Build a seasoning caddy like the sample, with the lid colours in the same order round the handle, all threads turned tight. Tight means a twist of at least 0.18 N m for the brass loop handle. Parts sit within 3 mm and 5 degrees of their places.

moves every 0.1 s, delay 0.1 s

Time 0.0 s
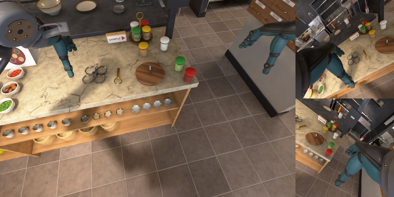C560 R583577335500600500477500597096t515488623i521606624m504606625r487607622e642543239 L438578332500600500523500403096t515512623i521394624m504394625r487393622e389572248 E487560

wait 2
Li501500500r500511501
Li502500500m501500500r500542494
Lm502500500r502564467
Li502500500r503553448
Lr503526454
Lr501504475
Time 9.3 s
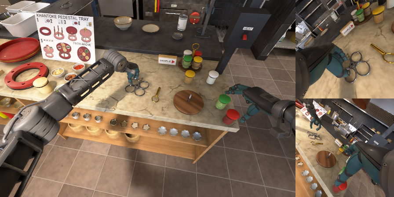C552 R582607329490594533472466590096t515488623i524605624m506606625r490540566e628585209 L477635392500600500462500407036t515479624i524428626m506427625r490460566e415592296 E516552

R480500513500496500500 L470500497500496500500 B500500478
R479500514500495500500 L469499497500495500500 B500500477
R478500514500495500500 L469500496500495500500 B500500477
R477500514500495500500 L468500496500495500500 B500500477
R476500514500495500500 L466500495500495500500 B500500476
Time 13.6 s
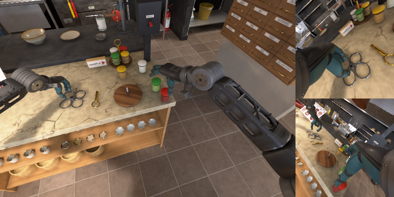C552 R512607356477594525435466568096t515488623i524605624m506606625r490540566e590588256 L391639370500600500507500400036t515479624i524428626m506427625r490460566e361582260 E516552

L501527504
L500520500
L499513500
L500506501
hold
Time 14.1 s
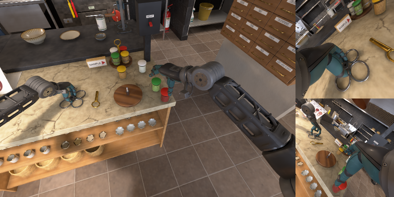C552 R512607356477594525435466568096t515488623i524605624m506606625r490540566e590588256 L391651373500600500507500400037t515479624i524428626m506427625r490460566e364587263 E516552

hold
hold
Lt500495500i500506500m500505500
hold
Li500506500m501505500
Lt500494500i500507500m501505500
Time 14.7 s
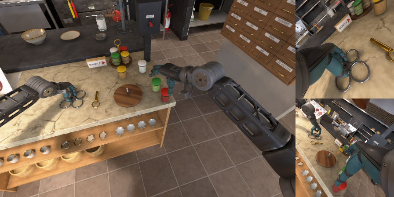C552 R512607356477594525435466568096t515488623i524605624m506606625r490540566e590588256 L391651373500600500507500400034t515480625i524431626m506430625r490460566e365587263 E516552

Lt500494500i500507500m500505500
Lt500494500i500507500m500505500
Lt500493499i499508499m500505500
Lt500492499i499508499m500501500
Lt500496500i499503499
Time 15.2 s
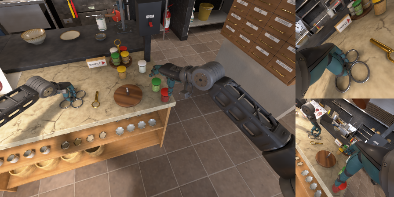C552 R512607356477594525435466568096t515488623i524605624m506606625r490540566e590588256 L392651373500600500507500400023t515475625i525438626m506436626r490460566e365587263 E516552

Lt501490498i499507498m500504498r500499499
Lt502482495i498510496m499508496r500500497
Lt502476492i497514495m499511495
L499501498r500500497
L499496498t502478493r500500497
L503491499m500510496r500500497
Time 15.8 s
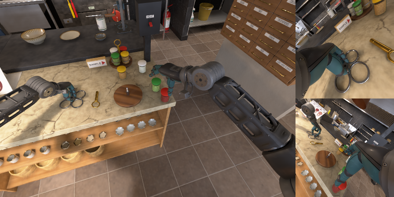C552 R512607356477594525435466568096t515488623i524605624m506606625r490540566e590588256 L392651373500600500507500400019t515473624i524439626m506438625r490460563e364587263 E516552

L510485501r500500497
L521482504500501500500
L533481505500503500500r500499497
L543481505500504500500
L549481505500504500500
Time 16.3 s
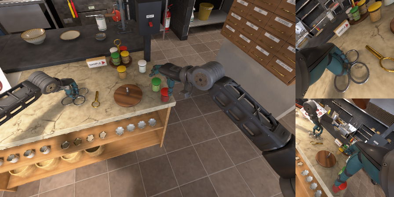C552 R512607356477594525435466568096t515488623i524605624m506606625r490540566e590588256 L400645374500600500505500400018t514473624i524440626m506438625r490460559e366587265 E516552

L551481505500504500500r500499498
L551481505500504500500e518503520
L550481504500504500500
L551482504500504500500t502479493r499498499
L552483504500504500500
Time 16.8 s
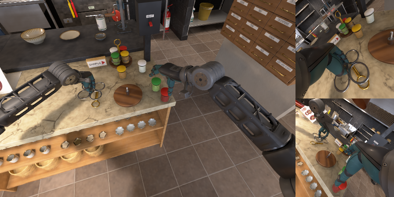C552 R512607356477594525435466568096t515488623i524605624m506606625r490540566e590588256 L426635376500600500497500400018t514472624i524440626m506438625r490458556e375589275 E516552

L553485504500505500500
L552488504500505500500
L553491504500506500500
L551494504500506500500e531500518
L547499503500506500500e529500515
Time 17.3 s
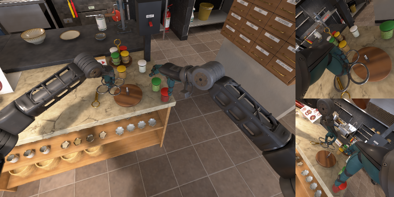C552 R512607356477594525435466568096t515488623i524605624m506606625r490540566e590588256 L454628378500600500488500401018t514473624i524441626m506438625r489456555e390592286 E516552

L538501502500505499500e524500512
L526502501500503500500
L513501501501502500500
L504500501
hold
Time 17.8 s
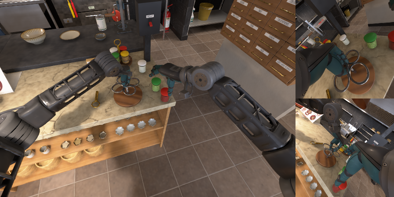C552 R512607356477594525435466568096t515488623i524605624m506606625r490540566e590588256 L471628379500600500481500402018t514473624i524441626m506438625r489456555e401593292 E516552

L500499500
hold
L500501501499498500500
L500504502499495499500
L500507503499494499500
L499511502
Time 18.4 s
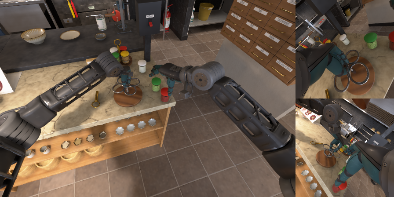C552 R512607356477594525435466568096t515488623i524605624m506606625r490540566e590588256 L471629379500600500482500402018t514473624i524441626m506438625r489456555e402593292 E516552

L499512501500498500500
L500509500
L500504500
hold
hold
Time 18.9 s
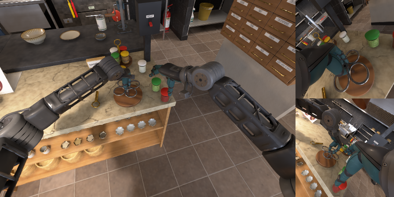C552 R512607356477594525435466568096t515488623i524605624m506606625r490540566e590588256 L471634380501600499488499401018t514473624i524441626m506438625r489456555e402595292 E516552

hold
L500504500
L500509500
L500513500
L500513501
L500511501
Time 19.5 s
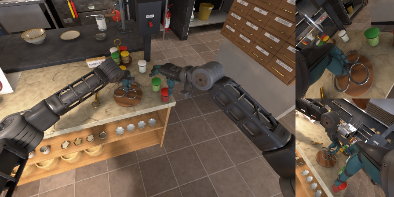C552 R512607356477594525435466568096t515488623i524605624m506606625r490540566e590588256 L471638380501600499488499401018t514473624i524441626m506438625r489456555e402596291 E516552

L500507500
L500503500
Lt504479493
hold
hold
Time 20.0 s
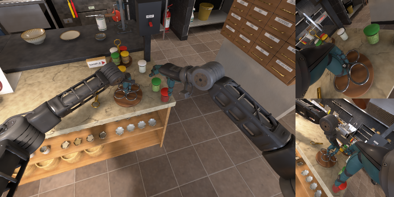C552 R512607356477594525435466568096t515488623i524605624m506606625r490540566e590588256 L471641380501600499488500401018t514473624i524441626m506438625r489456555e403598291 E516552

L500501500t502489497i499506498m500505498
Lt499500500i500501500m500501500
Lt500502500i500498500m500498500
Lt500504500i500495500m500495500
Lt500506500i501486500m500491500r500501502
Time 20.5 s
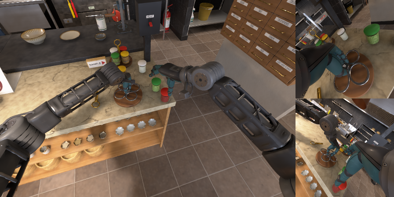C552 R512607356477594525435466568096t515488623i524605624m506606625r490540566e590588256 L471641380501600499488500401021t514475624i524441626m506437625r489456555e403598291 E516552

Lt501506500i500485499m500492500r501503506
Lt501502500m500495500r501503506
Lt501500500i499498499r501502507
Lt501498500i500502500r500501505
Lt501496500i500499500r500500504
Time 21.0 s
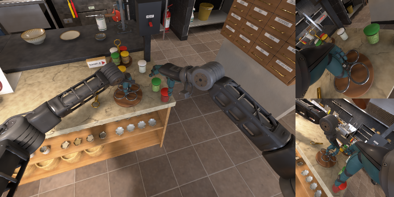C552 R512607356477594525435466568096t515488623i524605624m506606625r490540566e590588256 L471641380501600499488499401038t514480624i524426625m506429625r490460562e403598291 E516552

L500497500t501490499i500501500m500503499r500500501
L500492500t501485497i499504499m500506498r500500497
L500484500500502500500t501485496i499506499m500507498r500500497
L500475500500506500500t499506501i500501501m500498501r500500502
L498469501500511500500r500500503
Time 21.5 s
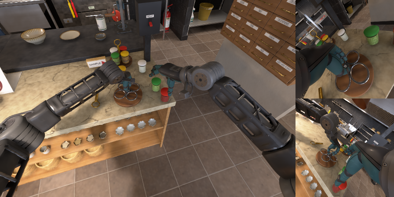C552 R512607356477594525435466568096t515488623i524605624m506606625r490540566e590588256 L471638380501600499487499401020t516467622i523430624m506434623r490460563e402597291 E516552

L495466502500515500500t499512503
L492470502500517500500
L490476501501518500500
L488485501501518500500
L485492501500518500500e490493497
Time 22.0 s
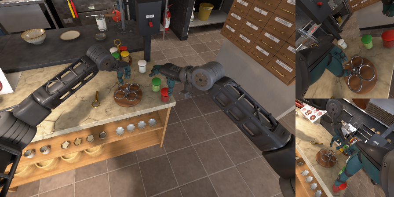C552 R512607356477594525435466568096t515488623i524605624m506606625r490540566e590588256 L468623380501600499461500408033t515477625i523429626m506429625r490460566e399591291 E516552

L484498501500518500500
L482503500500518500500
L482509498500519500500
L480511497500518500500
L478512496500518500500
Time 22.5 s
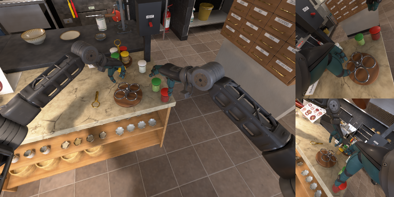C552 R512607356477594525435466568096t515488623i524605624m506606625r490540566e590588256 L460622380501600500433500426033t515478625i523429626m506429625r490460566e394590289 E516552

L476513494500518501500
L473514492500518501500
L470515490500518500500
L466516489500519500500
L462519489500519500500
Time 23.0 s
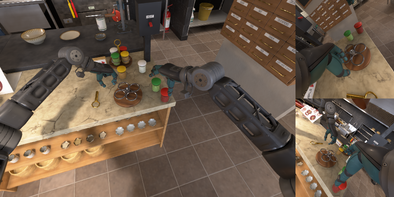C552 R512607356477594525435466568096t515488623i524605624m506606625r490540566e590588256 L446629377500600500412500452033t515478625i523429626m506429625r490460566e390593286 E516552

L463518491500518500500
L466516493500516501500
L473511495500513501500
L482506497500510500500
L491503498500506500500
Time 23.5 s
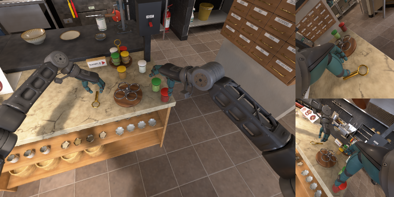C552 R512607356477594525435466568096t515488623i524605624m506606625r490540566e590588256 L428638372500600500402500481033t515478625i523429626m506429625r490460566e387594284 E516552

hold
hold
hold
hold
L499504500
L498509500
